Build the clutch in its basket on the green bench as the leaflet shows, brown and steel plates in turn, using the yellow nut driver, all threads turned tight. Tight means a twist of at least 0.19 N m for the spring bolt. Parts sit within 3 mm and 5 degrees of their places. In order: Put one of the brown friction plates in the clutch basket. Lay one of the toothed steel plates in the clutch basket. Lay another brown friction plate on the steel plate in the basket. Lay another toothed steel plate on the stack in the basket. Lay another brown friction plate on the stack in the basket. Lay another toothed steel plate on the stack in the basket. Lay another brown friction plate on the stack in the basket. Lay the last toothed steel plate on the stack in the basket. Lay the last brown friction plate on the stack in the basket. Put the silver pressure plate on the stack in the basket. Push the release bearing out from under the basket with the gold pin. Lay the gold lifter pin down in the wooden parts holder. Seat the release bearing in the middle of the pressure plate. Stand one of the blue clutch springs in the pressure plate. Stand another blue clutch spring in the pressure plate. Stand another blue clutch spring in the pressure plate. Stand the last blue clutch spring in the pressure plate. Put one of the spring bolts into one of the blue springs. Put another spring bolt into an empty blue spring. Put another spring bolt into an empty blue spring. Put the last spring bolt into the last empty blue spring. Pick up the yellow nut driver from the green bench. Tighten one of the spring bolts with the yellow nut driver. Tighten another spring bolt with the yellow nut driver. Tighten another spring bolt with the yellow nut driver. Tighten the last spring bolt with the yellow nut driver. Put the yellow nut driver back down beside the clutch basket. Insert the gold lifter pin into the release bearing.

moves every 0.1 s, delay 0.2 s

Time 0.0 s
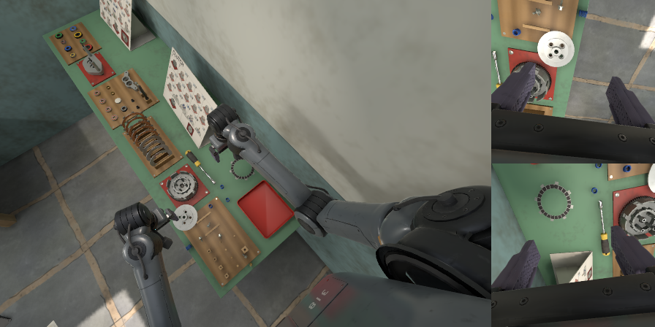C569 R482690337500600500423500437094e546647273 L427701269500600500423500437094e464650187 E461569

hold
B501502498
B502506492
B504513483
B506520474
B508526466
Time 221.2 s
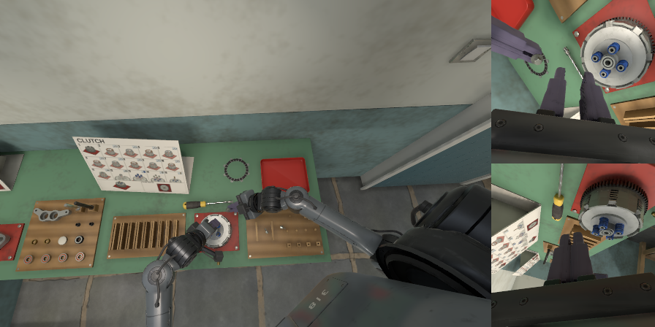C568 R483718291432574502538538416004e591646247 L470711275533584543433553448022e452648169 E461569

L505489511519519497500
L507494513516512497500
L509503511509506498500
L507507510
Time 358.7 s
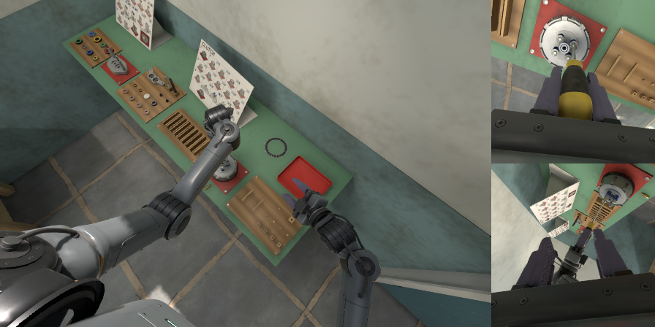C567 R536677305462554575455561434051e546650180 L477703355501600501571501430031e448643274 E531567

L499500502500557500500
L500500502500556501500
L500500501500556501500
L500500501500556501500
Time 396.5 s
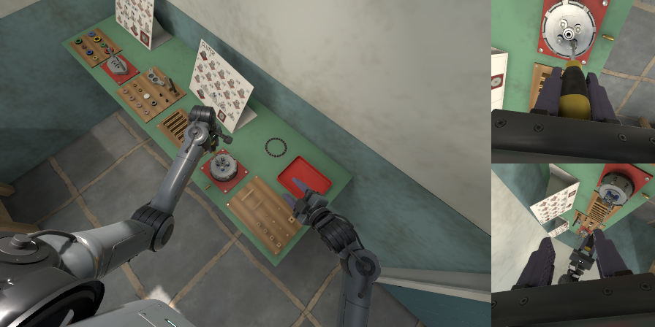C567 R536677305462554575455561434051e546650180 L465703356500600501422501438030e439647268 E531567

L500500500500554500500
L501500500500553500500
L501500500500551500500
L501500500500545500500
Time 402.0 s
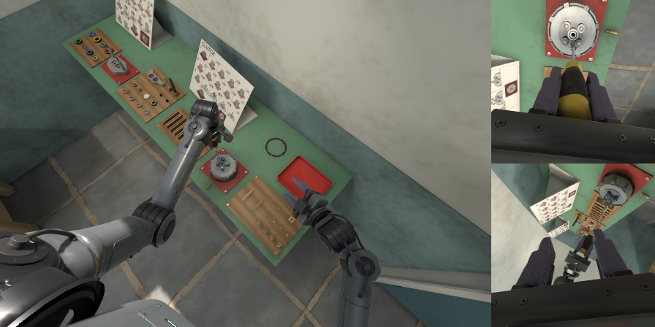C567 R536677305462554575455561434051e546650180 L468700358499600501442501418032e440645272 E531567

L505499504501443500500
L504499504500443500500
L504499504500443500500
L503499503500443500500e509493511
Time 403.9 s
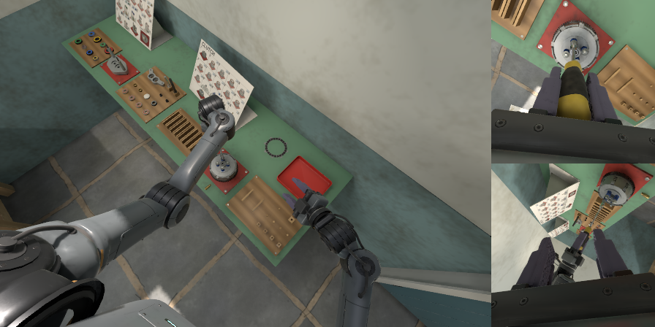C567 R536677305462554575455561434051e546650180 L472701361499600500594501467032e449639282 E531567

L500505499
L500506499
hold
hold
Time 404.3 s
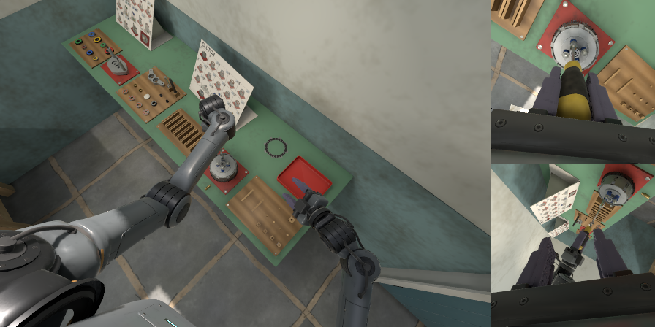C567 R536677305462553575455561434051e546650179 L472701362499600500594501467032e450638282 E531567

L499506497
hold
L499506497500501500500
L499505497500508500500
L499504497500517500500
L499503497500527500500
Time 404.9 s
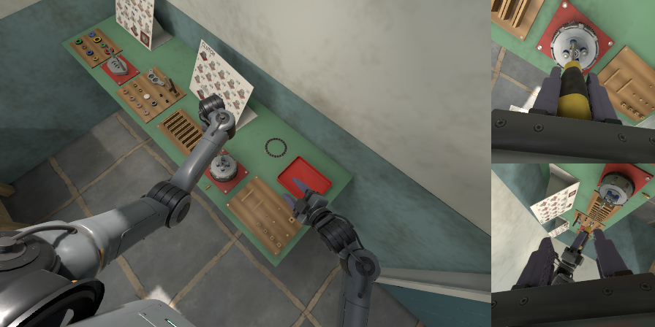C567 R536677305462554575455561434051e546651179 L472701362499600500594501465032e450639282 E531567

L500502497500535501500
L500502497500538501500
L499502498499539501500
L499501499499539501500
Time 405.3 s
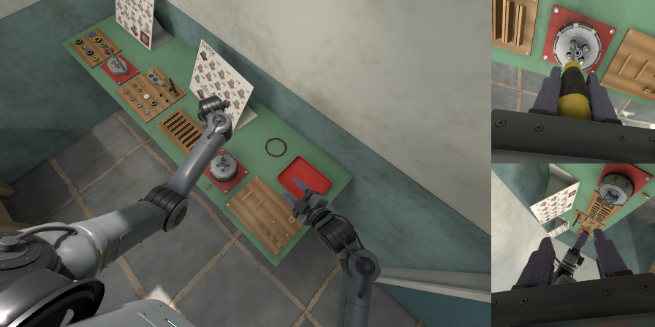C567 R536677305462554575455561434051e546650180 L472701361499600501570501429032e447641279 E531567

L499501498500537501500
L499501498500529500500
L499500499499520500500
L500500499499510501500
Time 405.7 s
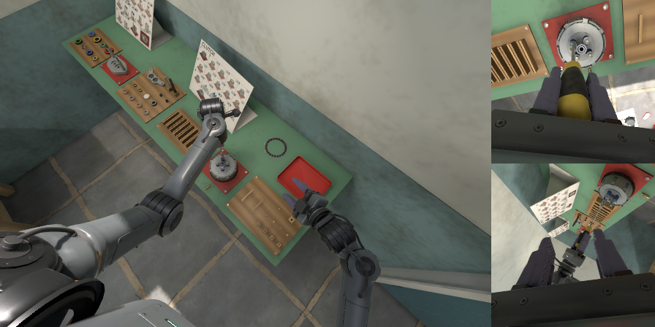C567 R536677305462554575455561434051e546650180 L472701361500600502521502402032e444643276 E531567

hold
hold
hold
L499501500
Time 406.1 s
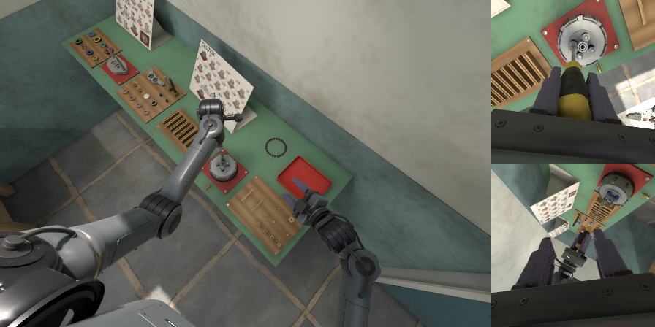C567 R536677305462554575455561434051e546650180 L472701361500600502509502400032e444643276 E531567

L499502500
L500503499
L500503499
hold
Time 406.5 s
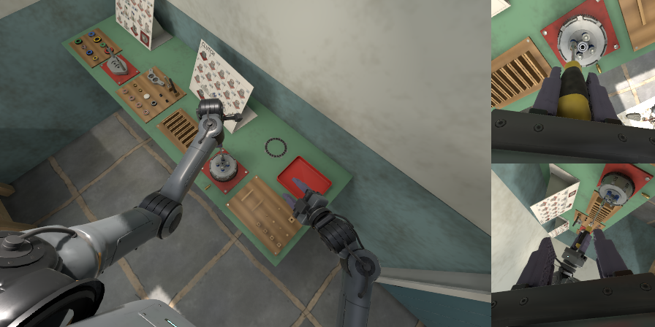C567 R536677305462554575455561434051e546650180 L472702361500600501509501400032e444643276 E531567

L499501499
hold
hold
L500500499499511501500
L499500499499524501500
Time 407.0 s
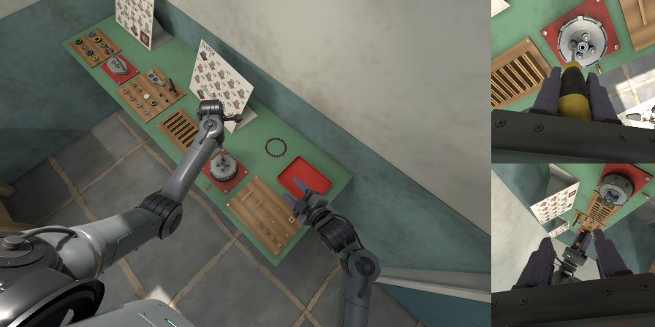C567 R536677305462554575455561434051e546650180 L472702361500600502509502400032e444643276 E531567

L499500499499538501500
L499500499499548501500
L499500499499553501500
L499500499499554501500
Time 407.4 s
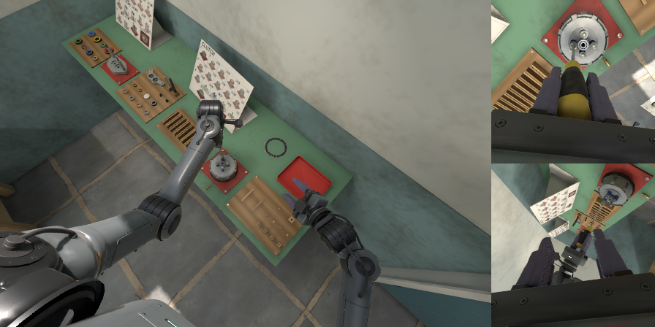C567 R536677305462554575455561434051e546650180 L472702361500600502466502406032e443644274 E531567

L499501499499554501500
L498501500499554501500
L498500500500554501500
L499500500500553501500
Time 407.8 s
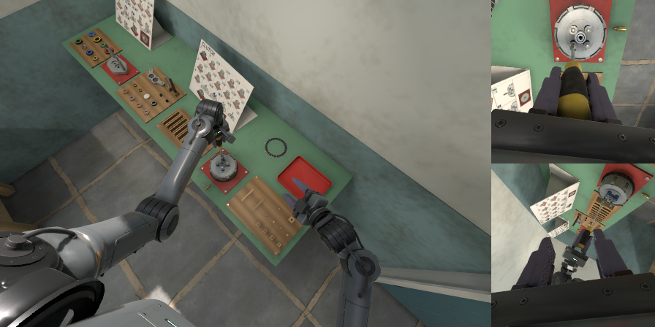C567 R536677305462554575455561434051e546650180 L471703361501600501408502461032e442644274 E531567

L500500500500553502500
L499500500500554501500e497494513
L499500500500554501500
L499500501500553501500
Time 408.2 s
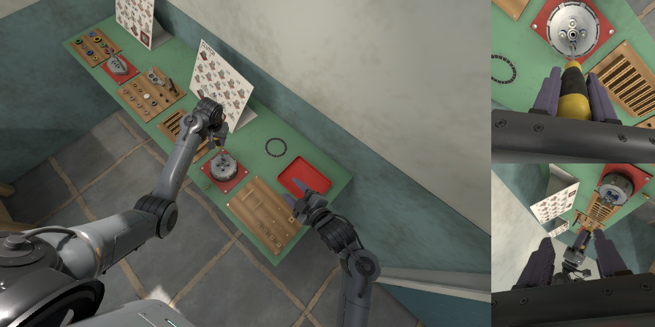C567 R536677305462554575455561434051e546650180 L471703361501600501409500541032e441643277 E531567

L500500501500553501500
L500500501500554501500
L500500501500554501500
L501500500500554501500
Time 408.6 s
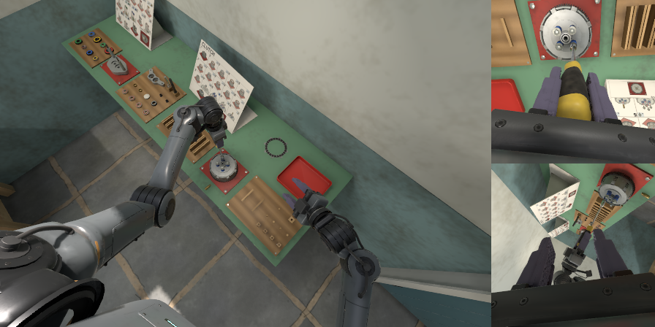C567 R536677305462554575455561434051e546650179 L471703361501600500468500595032e439639284 E531567

L501500500500553501500
L500500500499553500500e496493512
L500500500499553500500e499497505
L501500499500554501500e500499501
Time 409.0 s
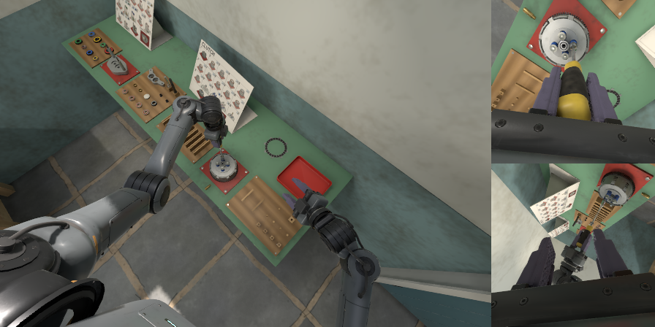C567 R536677305462554575455561434051e546651179 L471703361500600500548500588032e436635291 E531567

L501500499500553501500e501499502
L500500500499550500500e501499502
L500500500499539500500e502499501
L500500499499526501500e501499501
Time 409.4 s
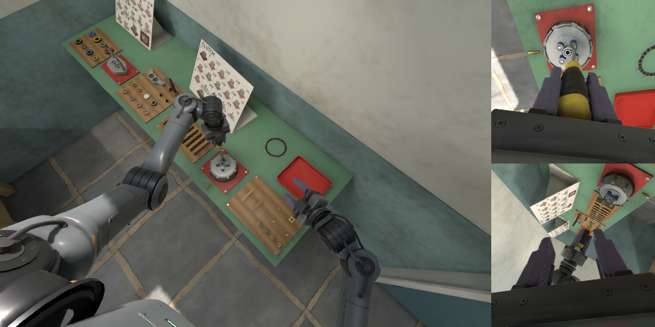C567 R536677305462554575455561434051e546651180 L471703361499600500597501526032e435635292 E531567

L500500499499514500500
hold
hold
hold
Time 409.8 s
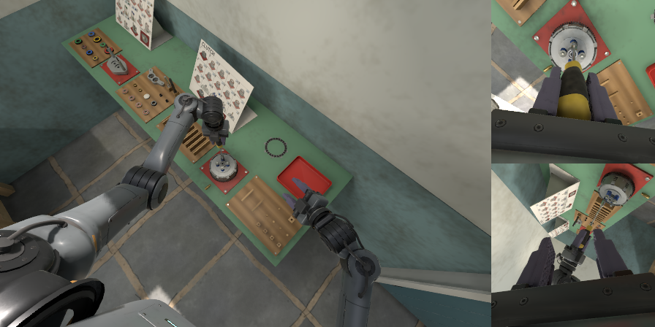C567 R536677305462554575455561434051e546650180 L471703361500600500600501492032e435635292 E531567

L500499500499498501500
L500497500500495501500
L500495500500491500500
L500495500500485500500
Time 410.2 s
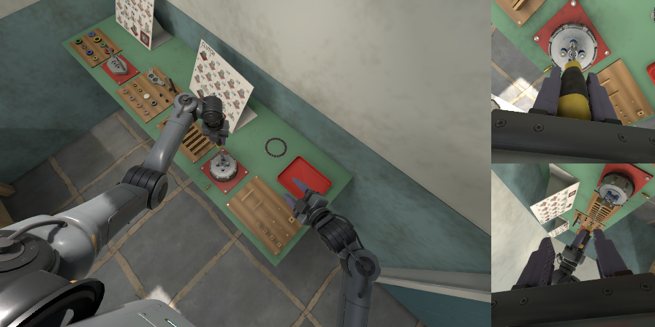C567 R536677305462554575455561434051e546650180 L472702361499600500600501494032e436635292 E531567

L500496501500472501500
L500498501500458501500
L500499500501450500500
L500499500501446500500
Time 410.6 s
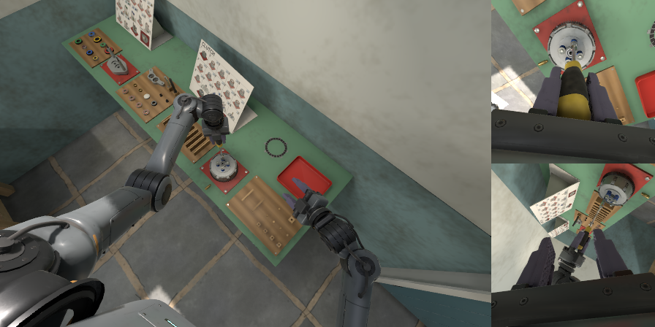C567 R536677305462554575455561434051e546650180 L472701362498600500596502528032e439637289 E531567

L500499500500445500500
L500499501500444500500
L500500500501444500500
L500500500501445500500
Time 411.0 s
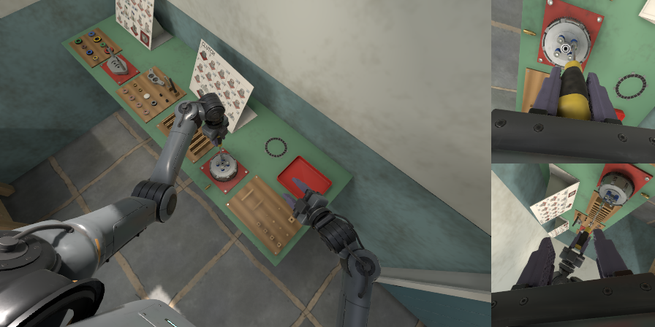C567 R536677305462554575455561434051e546650180 L472700362499600499545501589032e442640282 E531567

L500499500500445500500
L500499501500445500500
L500499501500445500500
L499500500500444500500
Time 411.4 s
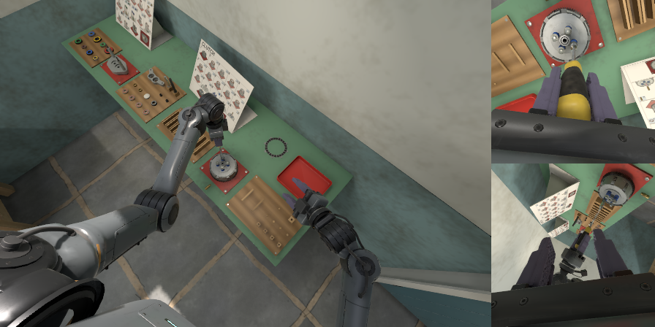C567 R536677305462554575455561434051e546650180 L471700362500600499462501593032e442642278 E531567

L500499499500444500500
L500499499500444500500
L500499500500444500500
L500499501500445501500
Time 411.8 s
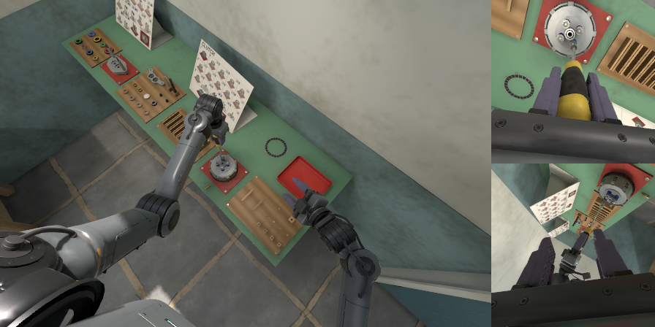C567 R536677305462554575455561434051e546650180 L471700361501600499405501532032e443643275 E531567

L500499500500445501500
L500499500501444500500
L500500500501445500500
L501500500500445500500
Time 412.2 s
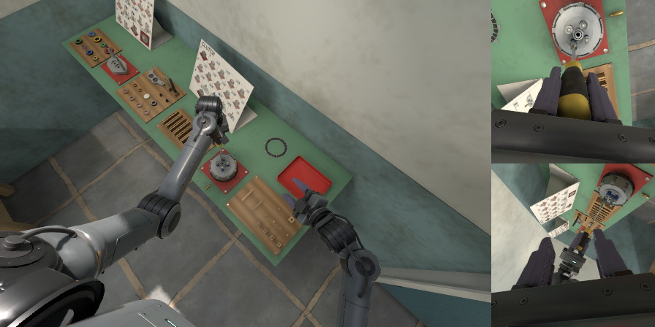C567 R536677305462554575455561434051e546650180 L471700361501600500414501450032e444643276 E531567

L501499500500444500500
L500499500500444500500
L500499500500445500500
L500499500500444500500e515490513
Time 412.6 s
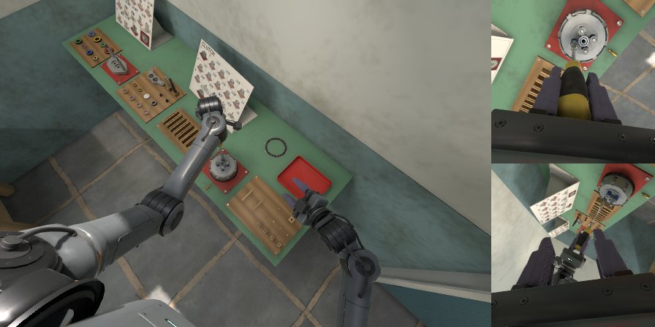C567 R536677305462554575455561434051e546650180 L471700361500600502481502402032e446641279 E531567

L500499500500444500500
L501499500500445500500e510492508
L500500500500445500500e503497504
L499500500500445500500e501498503
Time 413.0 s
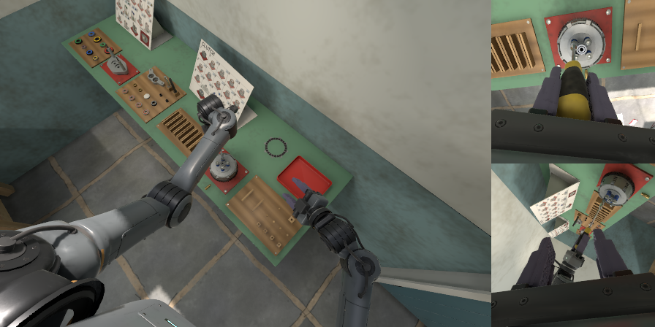C567 R536677305462554575455561434051e546650180 L471700361500600502562502422032e452637283 E531567

L500500501500450500500e500498502
L501500501500459500500e502498502
L500502500500475500500
L500503500
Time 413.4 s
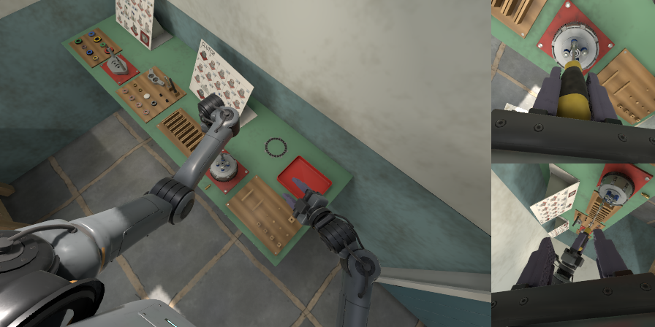C567 R536677305462554575455561434051e546650180 L471700362498600501599502488032e453636284 E531567

L500502500
hold
L500500500
hold
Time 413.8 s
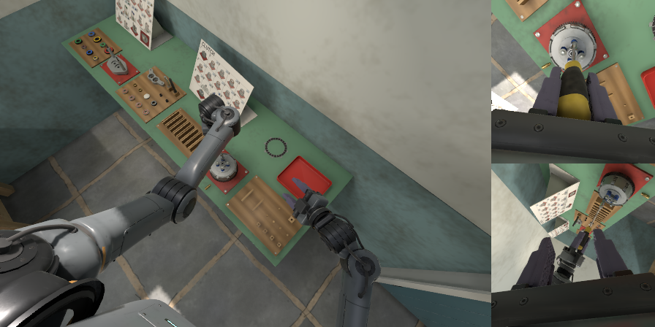C567 R536677305462554575455561434051e546650180 L472701361498600500600502502032e454636284 E531567

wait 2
L501501499
L501502499
L500504499
L500504500
L500503500
